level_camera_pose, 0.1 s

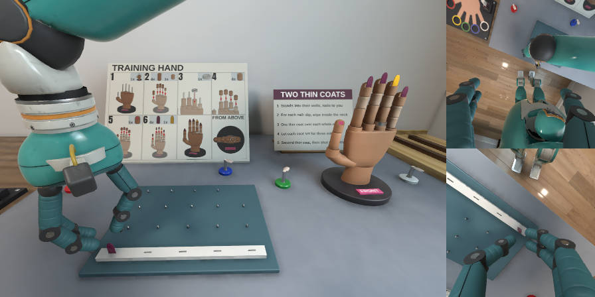R -163 205 191, 0 100 0, -76 0 -66, 14, tips 0 -16 146, 12 15 146, -12 15 147. L -190 -144 101, 0 100 0, 94 0 34, 126, tips 0 75 145, 12 -74 147, -12 -74 147. Base. Head -20 24. Camera 262, 0 41 91, 100 0 0
R459551298500600500424500434014t500500500i500500500m500500500 L453464275500600500594500534126t500500500i500500500m500500500 B500500500 E500500

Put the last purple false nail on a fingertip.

R459552298500600500424500435014i500500501m500499500
